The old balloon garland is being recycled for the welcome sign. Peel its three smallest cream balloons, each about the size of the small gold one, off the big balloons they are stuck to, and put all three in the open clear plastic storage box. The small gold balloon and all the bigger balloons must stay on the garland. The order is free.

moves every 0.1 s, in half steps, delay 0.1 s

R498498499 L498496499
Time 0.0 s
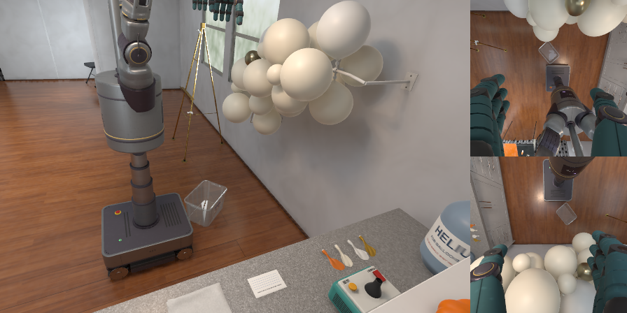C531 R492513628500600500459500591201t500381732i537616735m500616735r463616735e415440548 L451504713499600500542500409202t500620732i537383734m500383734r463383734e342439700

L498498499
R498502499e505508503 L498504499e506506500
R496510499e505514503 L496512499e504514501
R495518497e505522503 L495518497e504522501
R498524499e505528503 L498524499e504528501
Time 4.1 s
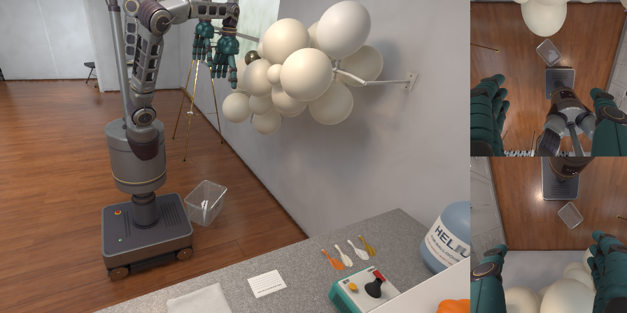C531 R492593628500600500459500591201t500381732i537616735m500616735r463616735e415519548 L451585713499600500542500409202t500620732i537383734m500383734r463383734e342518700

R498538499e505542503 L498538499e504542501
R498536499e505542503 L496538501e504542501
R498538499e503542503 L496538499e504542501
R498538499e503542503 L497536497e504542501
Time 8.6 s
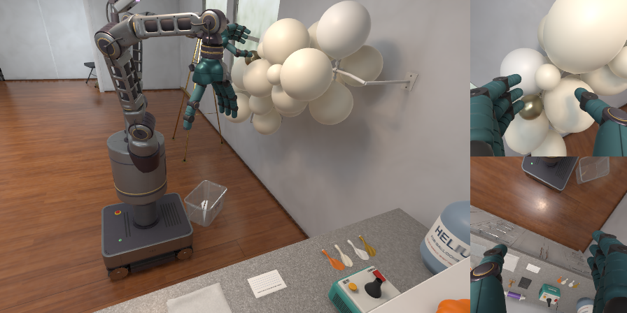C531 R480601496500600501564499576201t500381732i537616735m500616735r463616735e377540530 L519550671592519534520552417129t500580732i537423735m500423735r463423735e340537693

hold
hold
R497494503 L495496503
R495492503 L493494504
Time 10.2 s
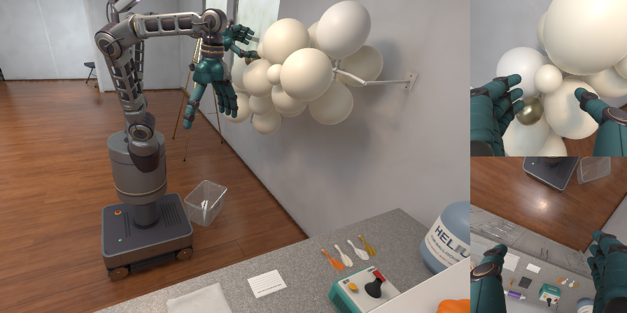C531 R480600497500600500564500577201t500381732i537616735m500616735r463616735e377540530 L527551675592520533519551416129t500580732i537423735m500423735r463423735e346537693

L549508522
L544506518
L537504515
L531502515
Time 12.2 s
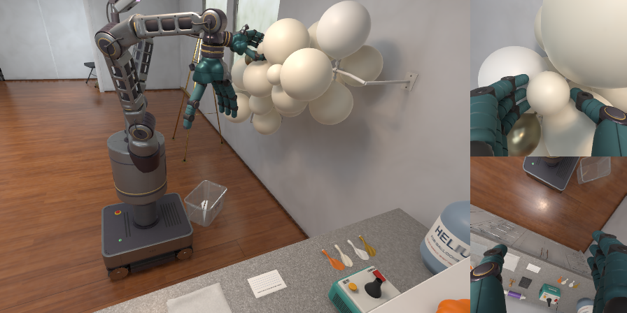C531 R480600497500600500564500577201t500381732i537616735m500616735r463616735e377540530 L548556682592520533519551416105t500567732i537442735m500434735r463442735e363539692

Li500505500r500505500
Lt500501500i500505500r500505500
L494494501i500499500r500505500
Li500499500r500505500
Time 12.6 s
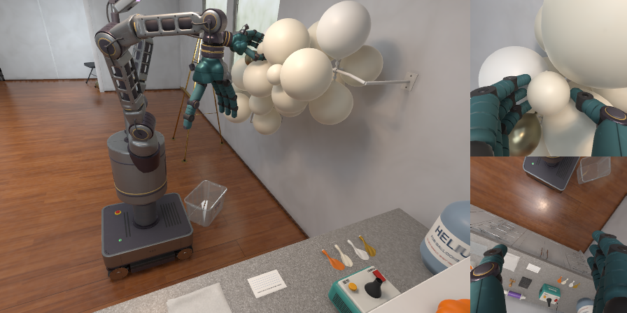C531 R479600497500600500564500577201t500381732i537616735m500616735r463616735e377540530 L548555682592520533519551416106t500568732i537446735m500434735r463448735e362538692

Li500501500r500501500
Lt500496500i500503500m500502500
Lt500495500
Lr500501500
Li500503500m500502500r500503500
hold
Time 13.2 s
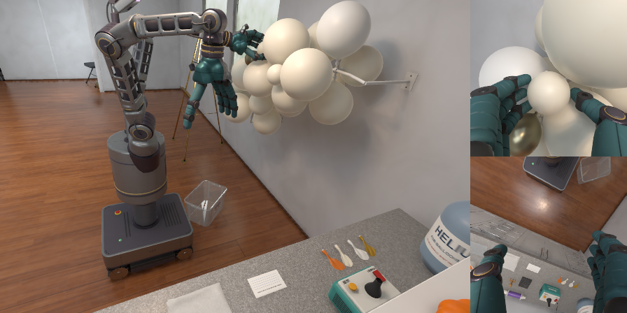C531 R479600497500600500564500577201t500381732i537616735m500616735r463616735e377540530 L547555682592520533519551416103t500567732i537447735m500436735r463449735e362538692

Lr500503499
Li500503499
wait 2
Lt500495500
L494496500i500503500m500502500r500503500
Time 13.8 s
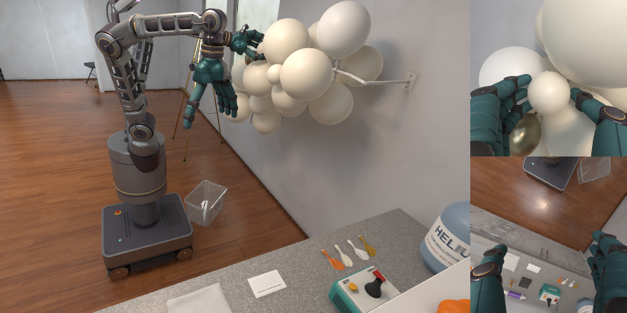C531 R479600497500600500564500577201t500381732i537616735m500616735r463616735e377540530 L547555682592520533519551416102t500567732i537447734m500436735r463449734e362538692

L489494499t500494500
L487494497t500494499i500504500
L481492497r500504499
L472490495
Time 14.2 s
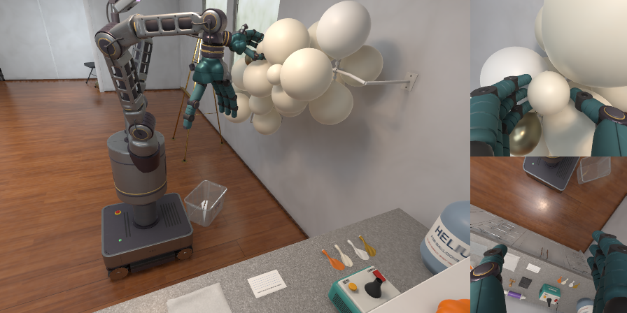C531 R479600497500600500564500577201t500381732i537616735m500616735r463616735e377540530 L546555682592520533519551416101t500566732i537447735m500436735r463449735e361538692

L460488490
L450488484498500500500
L437486479
L426484478499500502500
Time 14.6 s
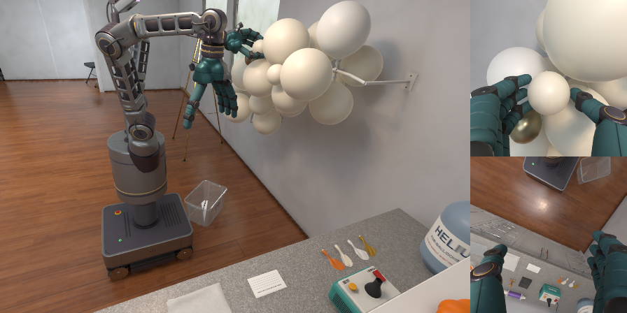C531 R479600497499600500564500577201t500381732i537616735m500616735r463616735e377540530 L538553679593519533519551416101t500565732i537448735m500436735r463450734e355538693

L415486476499500504500
L407490474498500509500
L400500474499498511500
L396510475497498513500
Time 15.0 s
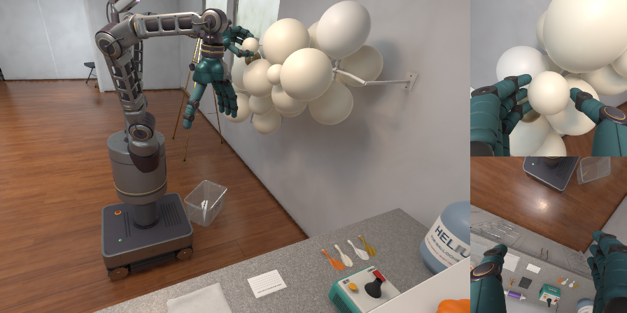C531 R479600497499600500564500577201t500381732i537616735m500616735r463616735e378540530 L520551673592522532517551416101t500565732i537448735m500436735r463450734e341537694

L400528480496500517500
L404542488497500519500
L414560495497500519500
L426576501495500520500
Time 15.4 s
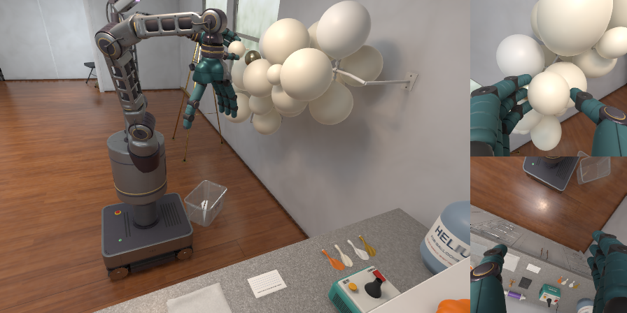C531 R479600497499600500564500577201t500381732i537616735m500616735r463616735e378540530 L500559669590531531512551415101t500565732i537448735m500436735r463450734e326539696

L440588507495498520500
L450596513495498520500
L459602517495500522500
L466606521495500522500
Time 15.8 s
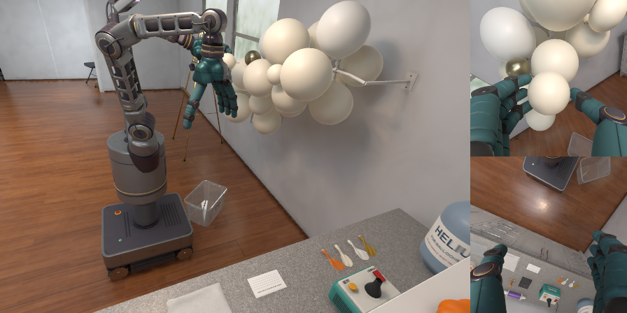C531 R480600497499600500564500577201t500381732i537616735m500616735r463616735e378540530 L487581670585543530505549413101t500565732i537448735m500436735r463450734e314541697

L474608521495500520500
L481608521495500520500
L483608523495500520500
L486608524495500520500
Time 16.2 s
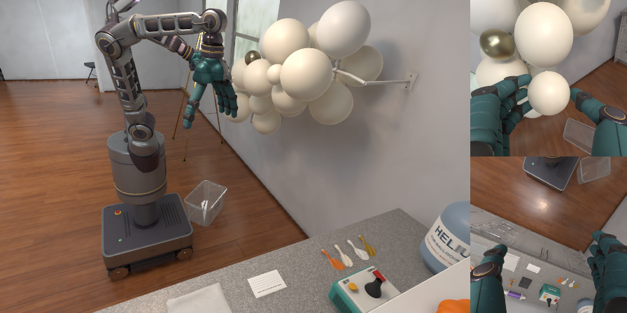C531 R479600497500600500564500577201t500381732i537616735m500616735r463616735e378540530 L483602674580553528500547412101t500565732i537448735m500436735r463450734e313542697

L487606522495502520500
L489606523495502520500
L491608523495502520500
L493608522494502518500
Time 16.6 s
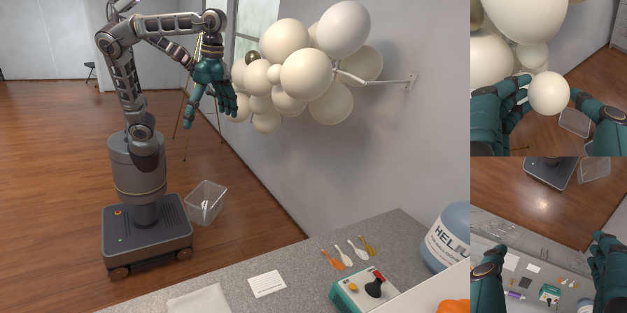C531 R479600497500600500564500577201t500381732i537616735m500616735r463616735e378540530 L481629679572565525492544410101t500565732i537448735m500436735r463450734e320540697

L495608522494500518500
L494608524494500518500
L496606524496502517500
L495608522496502517500
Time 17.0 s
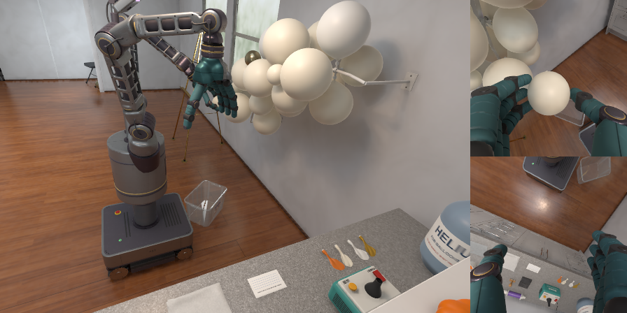C531 R480600497500600500564500577201t500381732i537616735m500616735r463616735e378540530 L480653684563575522486539409101t500565732i537448735m500436735r463450734e331539698

L495608522494502516500
L497608521494502516500
L495608522496502516500
L497608519496502516500
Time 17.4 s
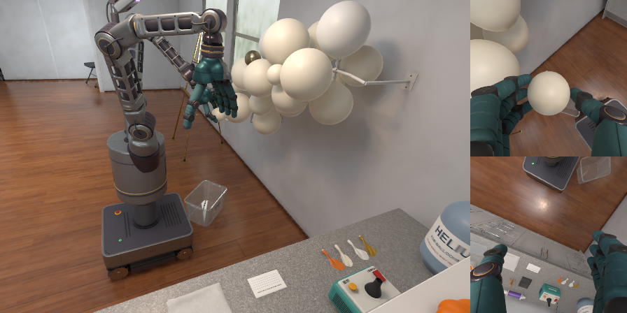C531 R479600497500600500564500577201t500381732i537616735m500616735r463616735e377540530 L480677688553583518480534408101t500565732i537448735m500436735r463450734e348539699

L497608519496500516500e596512502
L496608517496500516500e599516501
L496608517496502516500e600522505
L497608519495502514500
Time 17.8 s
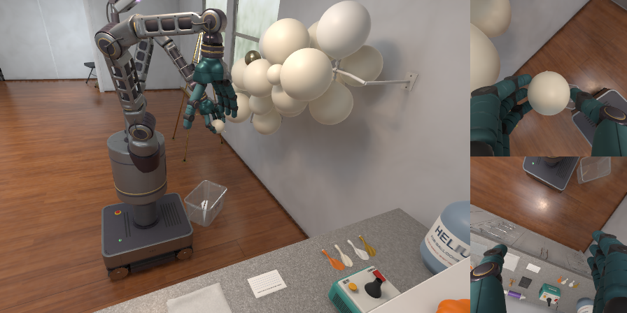C531 R480600497500600500564500577201t500381732i537616735m500616735r463616735e377541530 L479698691544588516476528407101t500565732i537448735m500436735r463450734e363541700

L496608517495502514500
L496608516495502514500
L496606516495502514500
L496606516497502511500
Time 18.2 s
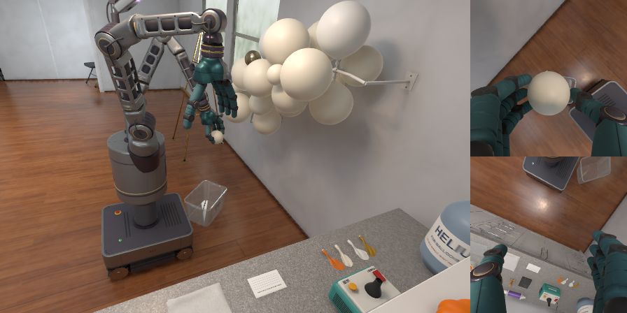C531 R480600497500600500564500577201t500381732i537616735m500616735r463616735e377541530 L479722694534593512472522407101t500565732i537448735m500436735r463450734e385548702

L494608516497502511500
L494608516497502511500
L495608514497502511500
L495606512496502509500
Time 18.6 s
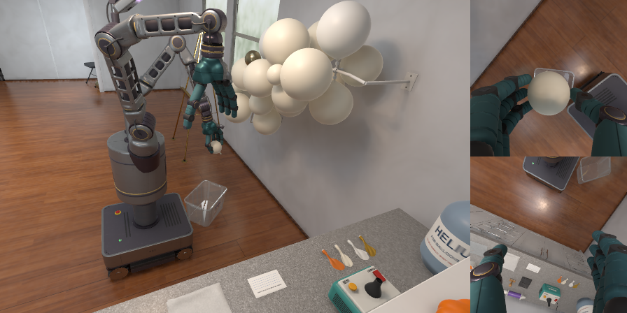C531 R480600497500600500564500577201t500381732i537616735m500616735r463616735e377541530 L478746697525597508468516407101t500565732i537448735m500436735r463450734e406561705

L493606512496502509500
L492606510496502509500
L492608510498502509500
L492608510498502507500
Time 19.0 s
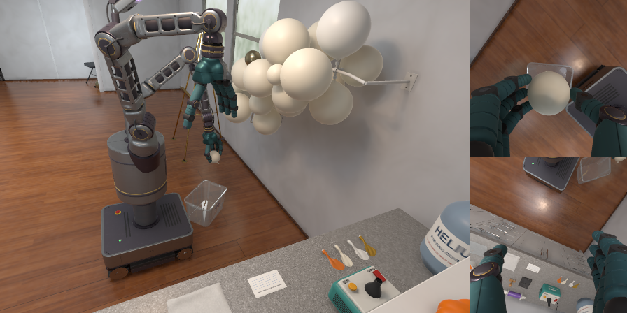C531 R479600497500600500564500577201t500381732i537616735m500616735r463616735e377541530 L476771699516599505466510407101t500565732i537448735m500436735r463450734e423578708

L490606511498502507500
L490606509498502507500e554598517
L489606507498504507500e549600514
L487606507497504505500e543604516
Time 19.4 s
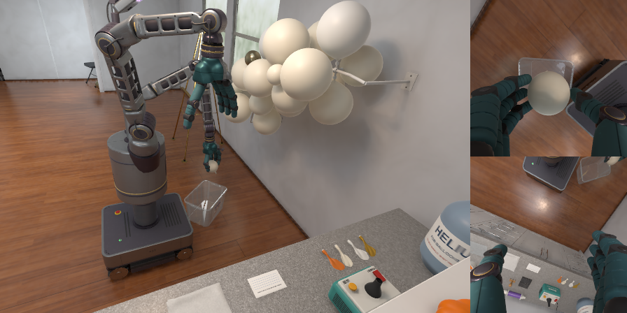C531 R479600497500600500564500577201t500381732i537616735m500616735r463616735e377540530 L473795700509600503464506407101t500565732i537448735m500436735r463450734e437598710

L487606507499502504500e536604518
L487606505499502504500e530608519
L485608504499502502500e522610523
L483608504499502502500e516610523
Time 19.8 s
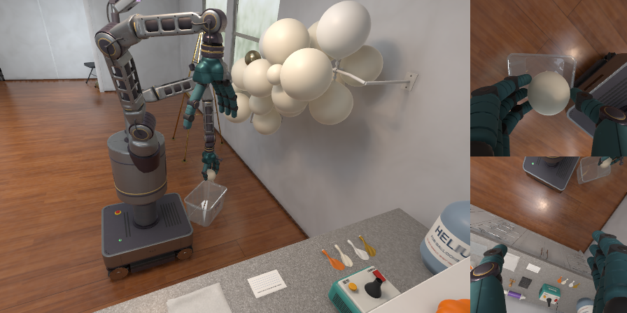C531 R479600497500600500564500577201t500381732i537616735m500616735r463616735e377541530 L469819701503600501461502408101t500565732i537448735m500436735r463450734e446620712

L485606504500504502500e507614529
L485604504500504502500i500504499r500502500e503612526
L486594503e496600526
Re504500501 L488580503500502500500e491588523
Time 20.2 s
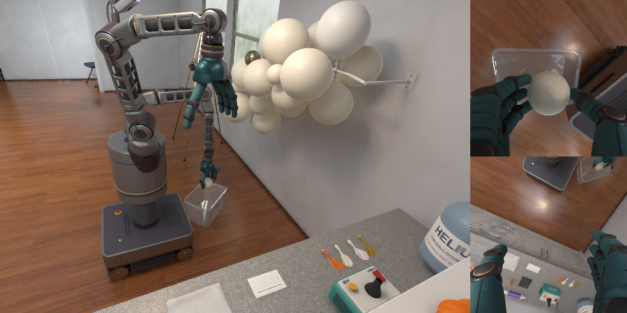C531 R479600497500600500564500577201t500381732i537616735m500616735r463616735e377540530 L465842702500600499459499409101t500565732i537448735m500436735r463450734e450642712

L493556504e489566523
Re502494501 L497532503e489542521
L499516502e490526519
Le492514517
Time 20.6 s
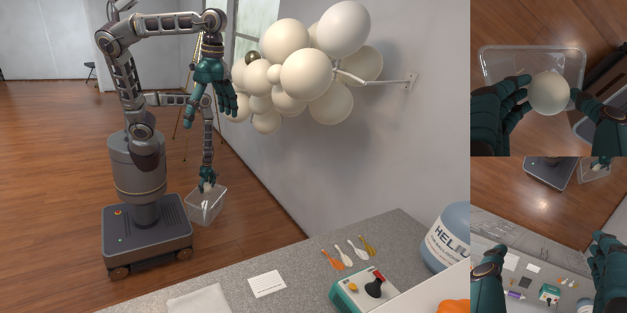C531 R479600497500600500564500577201t500381732i537616735m500616735r463616735e377539530 L462854702499600499458499409101t500565732i537448735m500436735r463449735e450656713

hold
hold
hold
L500498500
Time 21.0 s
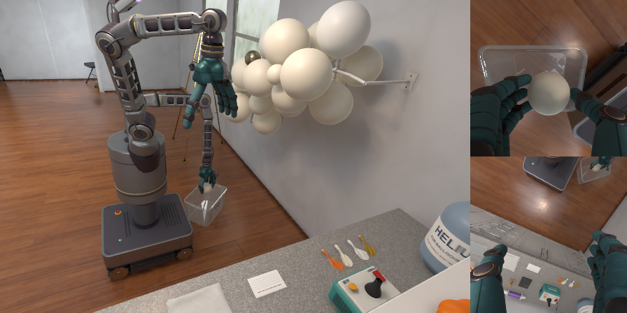C531 R479600497500600500564500577201t500381732i537616735m500616735r463616735e377540530 L463854702500600500458500409101t500565732i537448735m500436735r463449735e449657715

L500502500
L499512502
L497528505
L498544507e500548492
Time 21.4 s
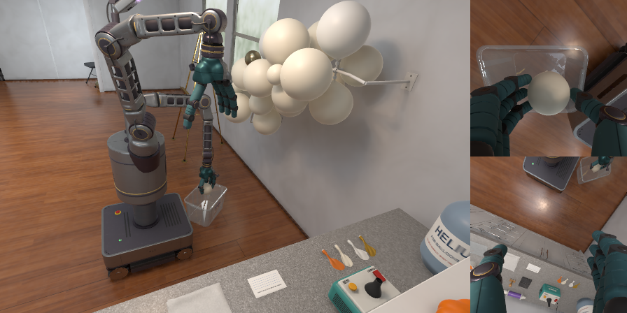C531 R479600497500600500564500577201t500381732i537616735m500616735r463616735e377540530 L463857703500600500459500409101t500565732i537448735m500436735r463449735e449660715

L495562505e498566490
L500574506e496578485
L500582506e493586481
L503584505e477594506
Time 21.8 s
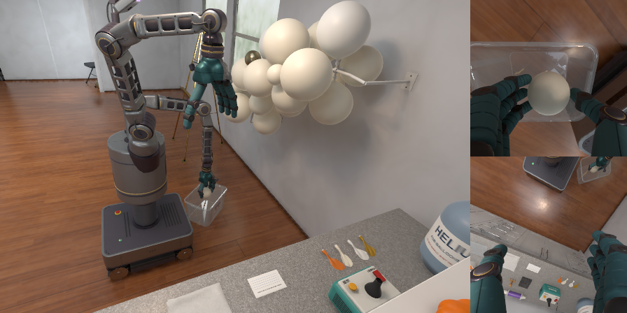C531 R480600497500600500564500577201t500381732i537616735m500616735r463616735e377540530 L462870703499600499458499409101t500565732i537448735m500436735r463449735e450671711

L503588505503500497500e453602541
L506588509e447606536
L508586506e452602514
L508584506e453600502
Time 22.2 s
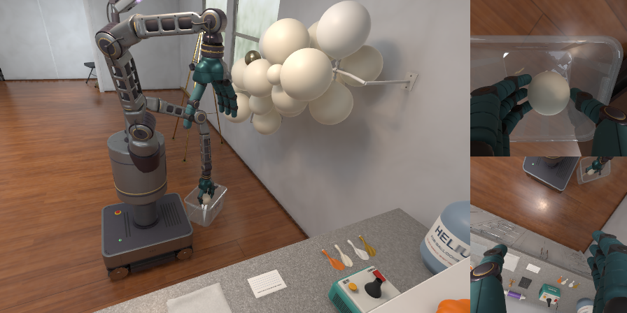C531 R479600497500600500564500577201t500381732i537616735m500616735r463616735e377541530 L461889704498600500458499409101t500565732i537448735m500436735r463449735e442691716

L507578504
L505570505
L505558505
L503546503
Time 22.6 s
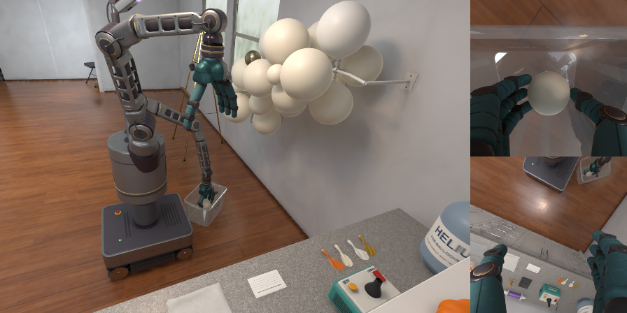C531 R480600497500600500564500577201t500381732i537616735m500616735r463616735e377540530 L462905704498600499458499409101t500565732i537448735m500436735r463449735e430711718

L505532503
L503520503
L502510501t500498500i500502500m500501500r500502500
Lt500499500i500501500m500500501r500501500
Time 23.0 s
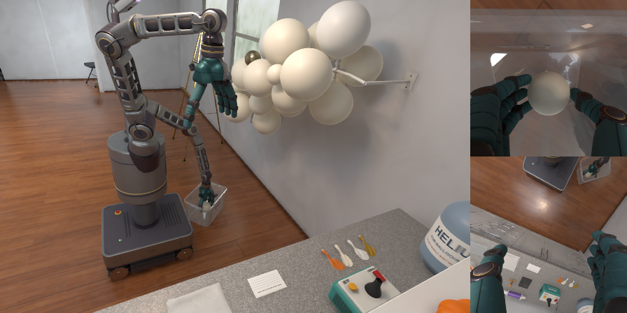C531 R480600497500600500564500577201t500381732i537616735m500616735r463616735e377540530 L462912704499600500458499409101t500565732i537448735m500436735r463449735e425720715

Lt500501500i500499500m500499500r500499500
Lt500502500i500498500m500498500r500498500
Lt500502500i500497500m500497500r500497500
Lt500503500i500497500m500497500r500497500
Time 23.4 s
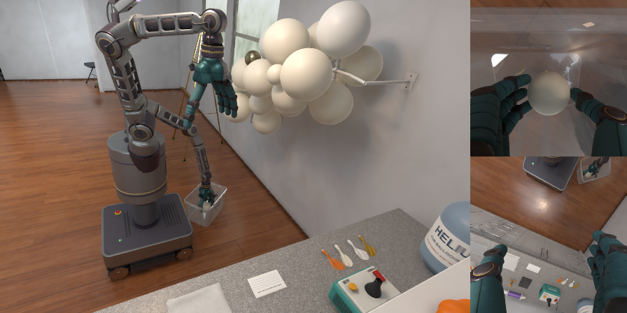C531 R480600497500600500564500577201t500381732i537616735m500616735r463616735e377540530 L463912704500600500458500409104t500567732i537446735m500435735r463448735e425720715

Lt500508500i500487500m500492500r500487500
Lt500510500i500483500m500491500r500481500
Lt500506500m500494500
Lt500502500m500499500
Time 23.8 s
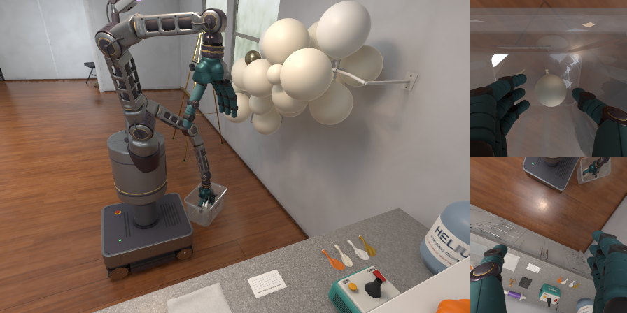C531 R479600497500600500564500577201t500381732i537616735m500616735r463616735e377540530 L463912704500600500458500409120t500575732i537432735m500427735r463433735e426720714

Lt500499500m500502499
hold
hold
hold
